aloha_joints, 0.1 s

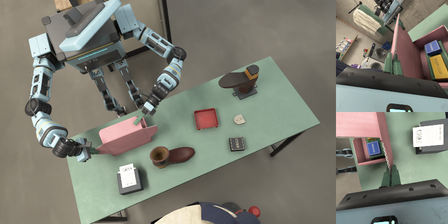R joints 113 23 -72 51 -81 89 -63, 666 -161 179, 0 42 -91, 100 1 1, 2. L joints 85 39 -48 95 -81 41 -96, 631 91 253, 44 -87 -24, -47 0 -88, 2. Torso joints 412. Base. Camera 1157 187 1376, -42 6 -91, 36 93 -10
[1.481, 0.684, -0.830, 1.654, -1.421, 0.711, -1.671, 0.02, 1.970, 0.399, -1.256, 0.883, -1.414, 1.558, -1.096, 0.02, 0.412, 0.000, 0.000, 0.000]

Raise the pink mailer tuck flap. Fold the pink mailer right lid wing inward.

[1.359, 0.683, -0.775, 1.707, -1.447, 0.565, -1.927, 0.00, 1.970, 0.397, -1.255, 0.877, -1.411, 1.564, -1.101, 0.00, 0.412, 0.000, 0.000, 0.000]
